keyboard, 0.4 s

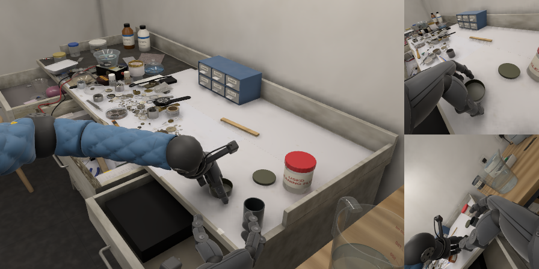R 34 451 443, -8 0 100, 99 13 8, 72, tips 17 2 124, 28 91 125, 6 90 124, -17 91 121. L 36 552 662, 42 91 4, 21 -5 -98, 48, tips 16 -2 124, 27 -90 125, 6 -44 74, -13 -40 66. Camera 567, -1 52 85, 100 1 0

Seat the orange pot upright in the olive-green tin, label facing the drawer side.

L> a8 r25 w8 q10 x5 thumb 1 -2 0 index -1 5 0
